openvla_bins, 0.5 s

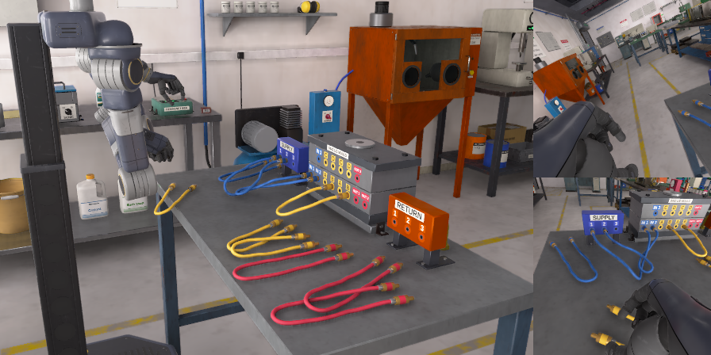R -349 -65 1744, 8 65 75, 99 5 -14, 20, tips 15 23 124, 16 71 126, 6 44 74, -10 40 66, -21 39 59. L -354 -307 2059, 42 87 25, -78 48 -40, 19, tips 15 -23 124, 15 -71 125, 6 -43 74, -10 -40 66, -21 -39 60. Base. Camera 1445, 0 -95 -31

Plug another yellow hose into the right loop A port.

130 167 140 128 128 128 51 128 128 128 128 128 128 128 128 128 128 128 128 128 128 128 128 128 128 128 128 128 52 128 128 128 128 128 128 128 128 128 128 128 128 128 128 128 128 128 128
